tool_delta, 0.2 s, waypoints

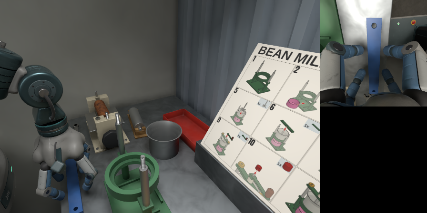R -233 392 332, 0 100 0, -95 0 31, 65, tips 0 -43 157, 42 0 156, 0 42 156, -41 0 156. Base. Camera 431, -1 48 88, 100 2 0

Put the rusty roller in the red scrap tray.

R500500466500500500514t500494500i508500500m500508501r493500500 B500500500
